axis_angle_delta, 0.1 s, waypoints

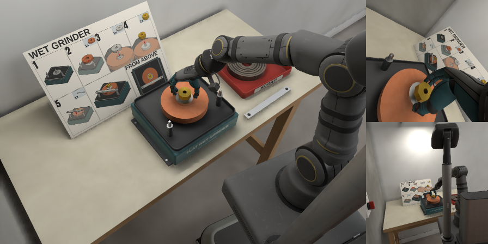R 441 184 149, -1 -1 -100, 67 74 -1, 50, tips 13 8 105, 20 70 105, 6 70 105. Base. Camera -126 464 881, 52 -25 -81, -42 -91 2

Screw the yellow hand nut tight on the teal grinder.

position: 0.1 0.1 0.1; rotation: 0.03 -0.01 1.00 30.5; gripper: 5.1; thumb: 0.1 0.0 0.0; index: 0.0 0.0 0.0; middle: 0.0 0.0 0.0
base: 0.0 0.0 0.0
